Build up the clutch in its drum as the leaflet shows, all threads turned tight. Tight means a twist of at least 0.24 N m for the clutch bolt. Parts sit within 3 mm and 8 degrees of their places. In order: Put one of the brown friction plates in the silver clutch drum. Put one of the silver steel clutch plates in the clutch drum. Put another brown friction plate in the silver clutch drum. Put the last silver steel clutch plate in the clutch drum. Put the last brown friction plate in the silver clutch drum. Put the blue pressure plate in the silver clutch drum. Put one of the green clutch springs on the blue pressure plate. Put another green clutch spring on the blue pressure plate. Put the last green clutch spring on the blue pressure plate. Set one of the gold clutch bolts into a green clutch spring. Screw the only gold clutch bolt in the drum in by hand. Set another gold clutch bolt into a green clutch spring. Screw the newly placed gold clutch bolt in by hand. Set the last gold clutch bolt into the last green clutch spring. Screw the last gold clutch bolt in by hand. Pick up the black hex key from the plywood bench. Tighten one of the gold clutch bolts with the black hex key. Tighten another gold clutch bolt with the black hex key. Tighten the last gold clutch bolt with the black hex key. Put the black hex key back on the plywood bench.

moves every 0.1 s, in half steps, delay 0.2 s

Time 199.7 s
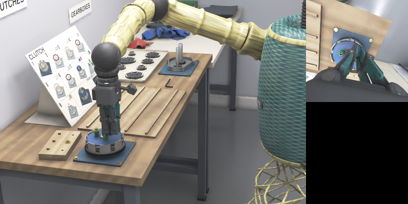C523 R463670608500600500472500404008e497601724

hold
R498500493500544500500
R493500485500588500500
R489500484500606500500
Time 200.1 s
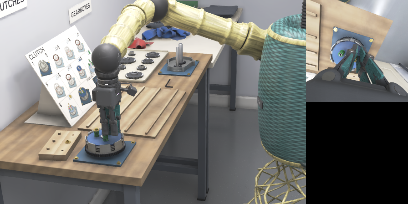C523 R463671608500600500472500404008e497601724

R487500488499608502500
R484500491499610502500e519464474
R484500495499612502500e521462475
R483500500499610502500e518466479
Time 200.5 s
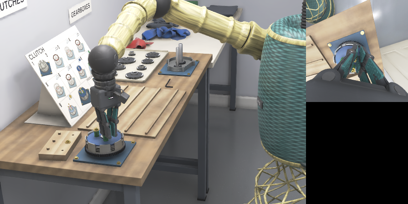C523 R461671605500600501415500447008e500596718

R483500503500610500500e520468480
R484500508500610500500
R486500509502604501510
R492500507502568501506
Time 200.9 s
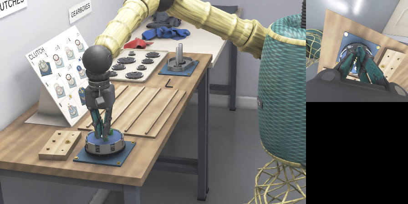C523 R457671605500600500402500519008e504589713

R500498503502526501500
hold
R500498500499494502500
R506500495500458500500
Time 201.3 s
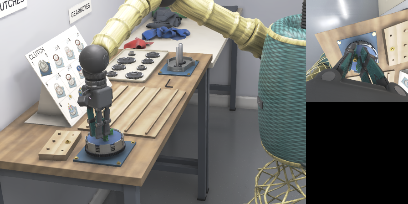C523 R454671606501600500431500572014e507584711

R513500492500418500508
R513500492500400500500e484526515
R515500496500396500500
R517502497502408501500
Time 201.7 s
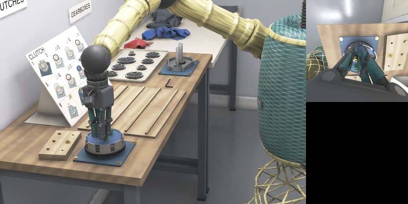C523 R456671605500600500412500547017e505587713

R514504498502430501500
R507502500500460500500
hold
R502500501
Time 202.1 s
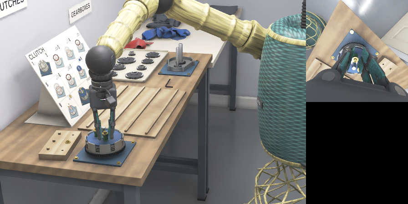C523 R459671605500600500402500482022e502592716

R501500498501500498500
hold
R500500500500500500500
hold
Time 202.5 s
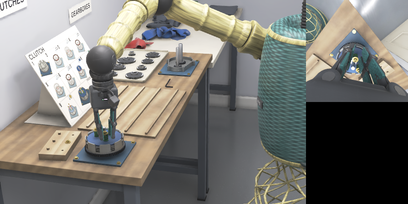C523 R459671605500600500403500476022e501593716

R501504498
R505510494
R509510492
R510504493
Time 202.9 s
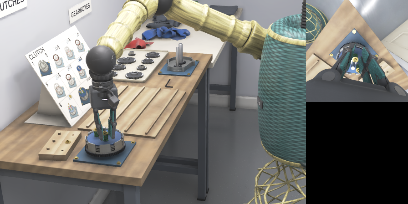C523 R459672605500600500403500476022e501593716

R505502516
R496502542
R488500541
R487500515
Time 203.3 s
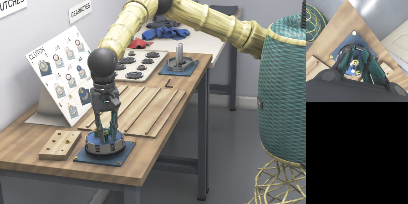C523 R460673605499600500403499476024e501593716

R493500475
R507502450
R514500461
R517500487
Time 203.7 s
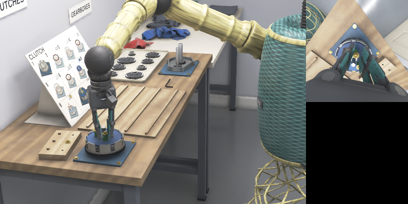C523 R458673608500600500403500476023e501594718

R508498526
R493498550
R488498543
R486498512
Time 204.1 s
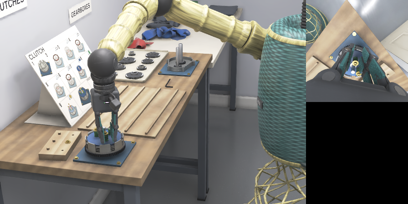C523 R460673604500600500403500476024e501594716

R495498474
R507502450
R514500461
R517500487
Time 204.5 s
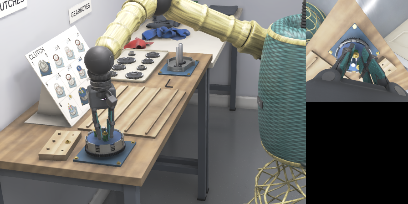C523 R458673608500600500403500476023e501594718

R508498526e504486525
R493498550e502488544
R488498543
R487498515
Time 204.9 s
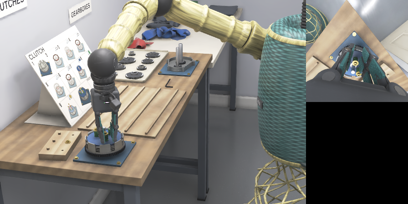C523 R460673604500600500403500476024e501593716

R493500475
R507502450
R515502459
R517500487
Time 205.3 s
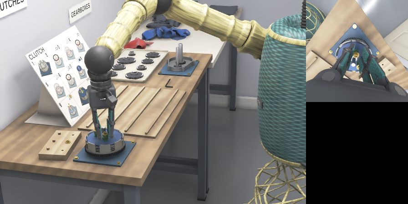C523 R458673608500600500403500476023e501594718

R508498526
R493498550
R488498543
R485498514
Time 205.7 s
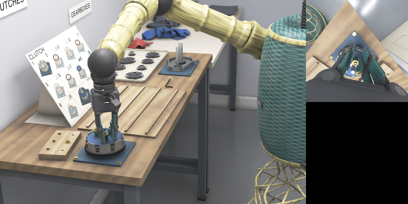C523 R460673604500600500403500476024e501593716

R495498474
R508502449
R514500461
R516500489
